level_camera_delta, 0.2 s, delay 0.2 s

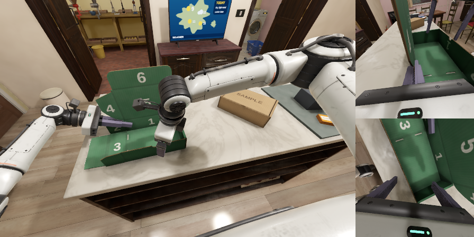R -42 407 290, -13 96 25, 27 -20 94, 120. L -221 435 389, 88 43 22, 25 0 -97, 3. Base. Head -14 46. Camera 1344, 0 72 70, 100 0 0

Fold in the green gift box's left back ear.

R509516492489467499446 L500500500500500500497 B500500500 E501500
